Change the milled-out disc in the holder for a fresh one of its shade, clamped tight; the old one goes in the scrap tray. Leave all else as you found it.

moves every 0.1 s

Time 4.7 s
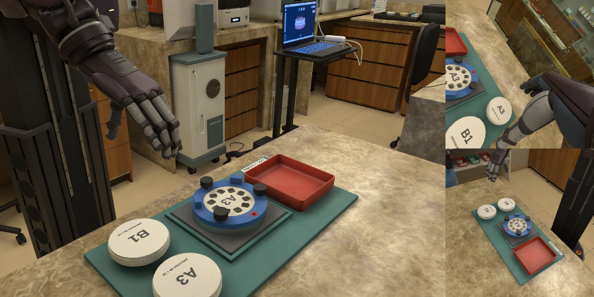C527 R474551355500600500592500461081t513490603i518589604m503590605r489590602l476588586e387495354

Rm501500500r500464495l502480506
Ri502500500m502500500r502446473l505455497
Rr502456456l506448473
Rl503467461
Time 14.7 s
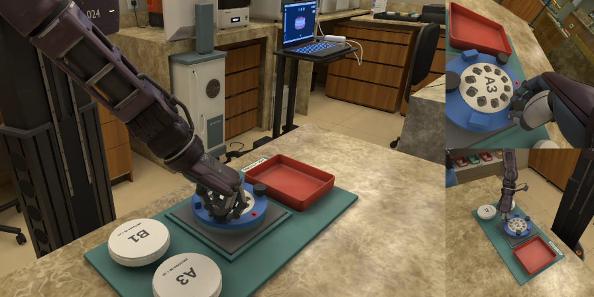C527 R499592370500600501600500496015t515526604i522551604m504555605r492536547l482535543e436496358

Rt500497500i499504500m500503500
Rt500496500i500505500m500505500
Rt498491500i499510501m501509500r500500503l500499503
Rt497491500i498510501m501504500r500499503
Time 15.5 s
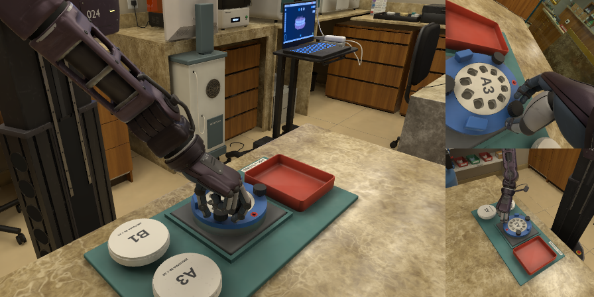C527 R500592370500600501599500484033t513516604i520562605m505562605r492535552l481533547e435498358

R499499501500548500500r500500502e488537498
R497500500500550501500e498534503
R499499501499550500500l500500501
R500500502499550500500r500499501l500500501e530511515
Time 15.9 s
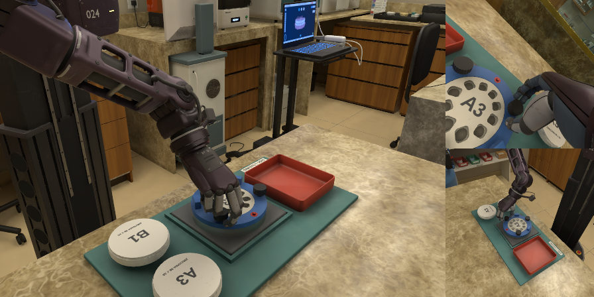C527 R499592370500600501565501424033t513517604i520562605m505562605r492535554l482533548e435511359

R501500501499550500500l500500502e539499519
R501499501499550500500e544489523
R501499501499550500500r500499501e545484527
R501498500499550500500e543482530
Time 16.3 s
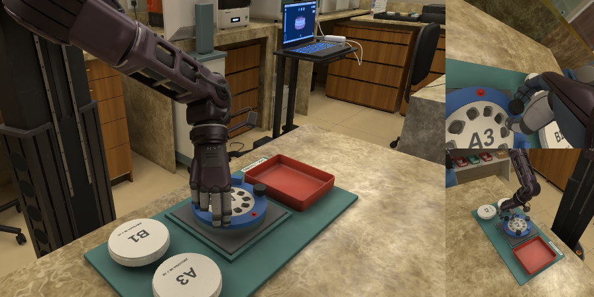C527 R499593370500600501498501400033t513517604i520562605m505562605r492534555l482533550e451508368

R501497500499550500500e538484531
R501497499499550500500e531493529
R501497499499550500500e526498528
R500498500499547500500e523502527
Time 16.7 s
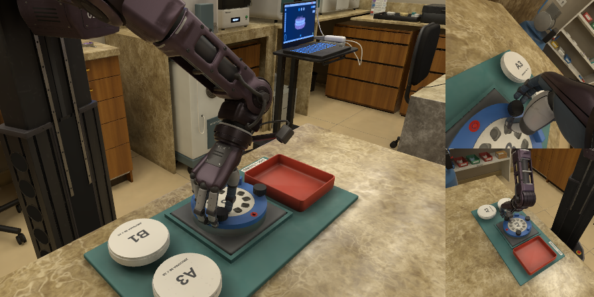C527 R499592370500600500432500426033t513517604i520562605m505562605r492533556l482533550e465505380

R501498501500530500500
R501499502500512500500
hold
hold
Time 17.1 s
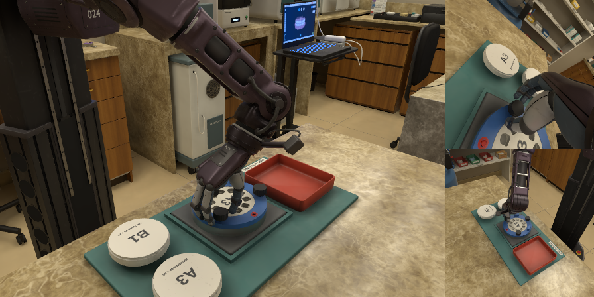C527 R500592370500600500415500448033t513517604i520562605m505562605r492533556l482533550e468506384

Rt500505500i500495500m500495500
Rt500509500
R499499501t499504500i500495500m500495500
Rt499503500i500495500m500495500
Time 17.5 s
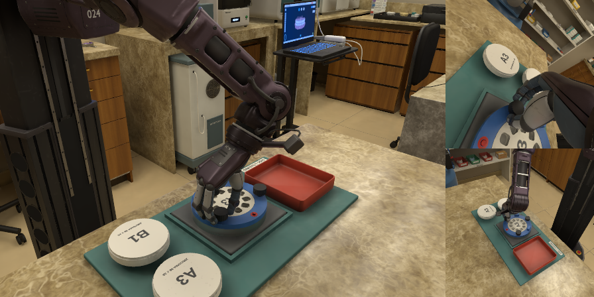C527 R500592370500600500415500447023t513522604i520557605m505557605r492533556l482533550e468506384

Rt500503499i499497499m500498499
Rt502522493i498490497m500491496r500501498l500500499
Rt505540479i497481492m499482491r500500497l500500498
Rt508547467i497475488m499477487l501500498
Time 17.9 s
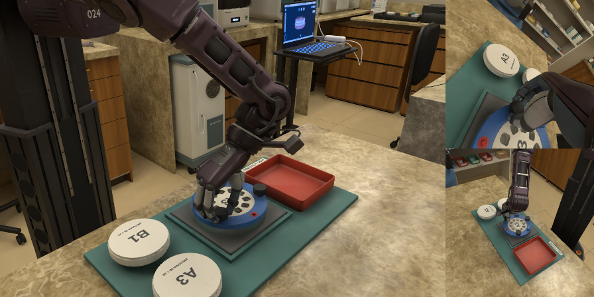C527 R500592370500600500415500447016t513525604i519554605m503553604r492534553l482533549e468506384

R499499501500496500500t508545468r500500498l501500498
R499498501500480500500t507544470i497474488r500500498l501500498e501487499
R499498500500462500500t505542474i497475489m500479489r500500498
R499498499500452500500t503538478i498478491m500482491r500500498l500500498
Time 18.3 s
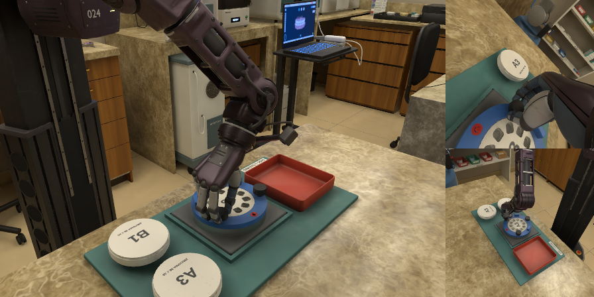C527 R500592370500600500440500420016t514525604i521553605m505553604r492533551l483533547e468501383

R499499499500450500500t502533483i497483493m500485493r500500498l500500498e486484482
R499499500500449500500t501526489i496488496m499489496r500500498e476495471
R499499500500449500500t502519494i495494498m498492497r500500498l500500498
R499499500500449500500t501513496i498494498m500495498l500501498
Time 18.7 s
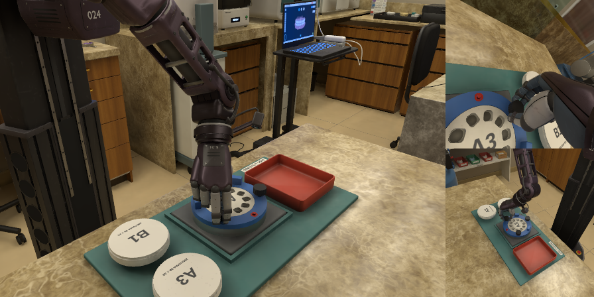C527 R500592370500600501508501400017t513524604i521553605m505554605r492533549l482533544e460497374

R499499501500450500500t500511497i498496499m500497499r499501499
R500499501500450500500t500510497i499497499
R500499501500449499500t500514496i499494498m500495498l500501500
R499499500500449499500t501523492i498489496m500491496r500501500
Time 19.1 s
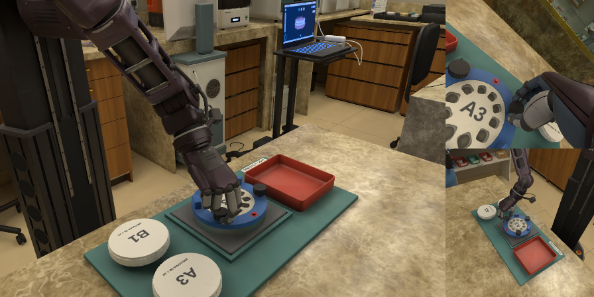C527 R500592370500600501572501431018t513524604i520554605m505554605r491534548l482534543e449495365

R499499500500450500500t503532485i498485494m500486493
R499499500500450500500t503534484i497483494m499485493r500501499
R500499500500453500500t503534483i497483493m499484493r500501499
R500498500500469499500t503533484
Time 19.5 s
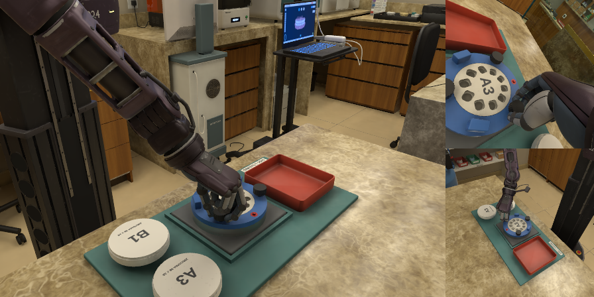C527 R499592370499600500600501491016t514525604i520554605m504553604r492535547l482535543e437496359

Rt502531486i497484494m501486494r500501499l500500499
Rt501527488i498485495m501488495
Rt500524491i498488496m501490496
Rt499521493i499489497m500491497
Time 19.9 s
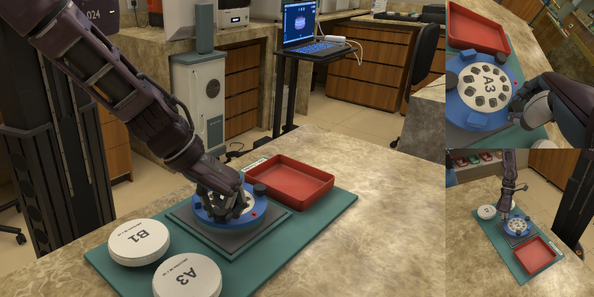C527 R499592370500600501600500496017t514525604i520554605m505553605r492536547l482535542e436496358

Rt498517494i498491497m500493497
R500499501t498515495i499493498m500494498
Rt498512496i499494498m500495498
Rt499506498i499497499m500498499
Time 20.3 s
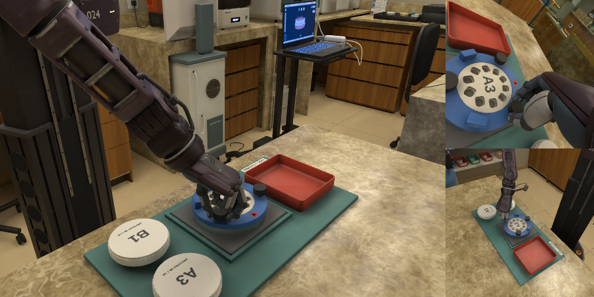C527 R500592370500600500600500495018t513524604i520554605m505554605r492536547l482535542e436496358

Rt500501500i500499500m500499500e498502499
Rt500498500i500502500m500502500
Rt500497500i500504500m500504500
Rt500493500i500508500m500508500r500500501l500500501
